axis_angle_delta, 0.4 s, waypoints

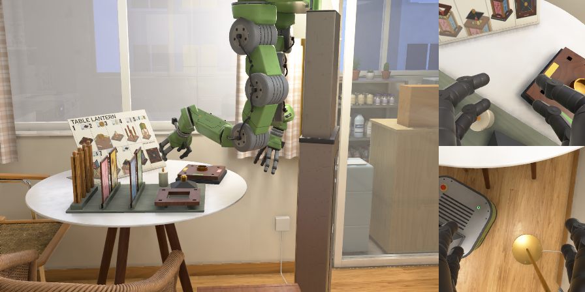R 158 -363 767, 30 18 -94, 52 -86 0, 126, tips 18 -74 147, 18 74 147, -18 74 147, -18 -74 147. L 482 -80 865, 52 -47 -71, -67 -74 0, 55, tips 18 36 146, 18 -35 146, -18 -36 147, -18 36 146. Base. Camera -265 1619 1295, 30 -93 -21, -95 -30 0

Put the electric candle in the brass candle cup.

right position: 0.0 0.0 0.0; rotation: -0.65 0.46 -0.60 0.1; middle: 0.0 0.0 0.0; ring: 0.0 0.0 0.0
left position: 2.4 4.9 -0.7; rotation: -0.63 -0.71 0.30 2.3; gripper: 5.6; thumb: 0.0 -0.1 0.0; index: 0.0 0.0 0.0; middle: 0.0 0.0 0.0; ring: 0.0 0.0 0.0
base: 0.0 0.0 0.0
